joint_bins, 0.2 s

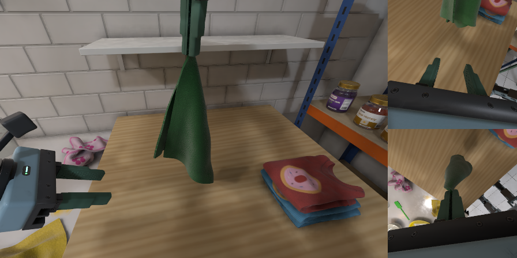R joints 166 11 -99 63 -55 102 94, 522 -54 1214, 12 6 -99, -63 -77 -13, 2. L joints 135 66 -93 135 94 -44 4, 445 129 996, 35 -68 -64, -91 -42 -6, 48. Torso joints 341. Base. Head -9 34. Camera 223 -13 1259, 82 -12 -57, -15 -99 0

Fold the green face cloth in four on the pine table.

129 126 125 124 131 128 149 0 125 130 128 131 119 137 136 111 128 128 128 128 128 128
